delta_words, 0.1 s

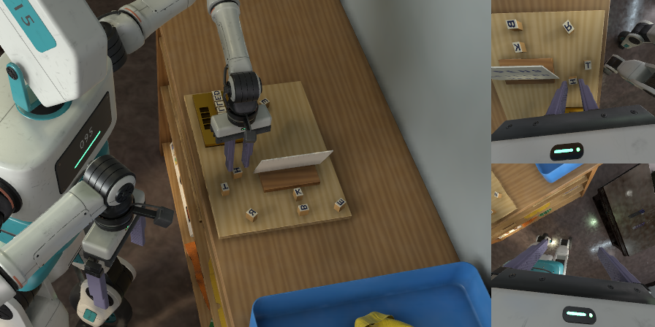R -141 1197 705, 0 100 0, -37 0 -93, 128. L 75 1445 1152, 0 100 0, -94 0 -34, 29. Base. Camera 1507, 5 78 62, 100 -7 0

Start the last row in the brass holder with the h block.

R right 0 L down 3 near 1 tipaway 0 B500500500
